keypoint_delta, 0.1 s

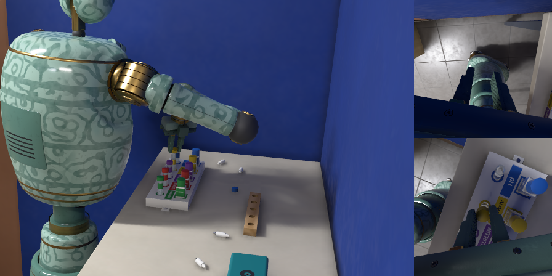R -78 623 1773, -13 96 26, 89 0 45, 21. L -326 555 2026, -1 100 0, 91 1 -42, 28. Base. Camera 731, 2 31 95, 100 -5 0

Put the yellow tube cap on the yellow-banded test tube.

R500500500519500510482500491 B500500500
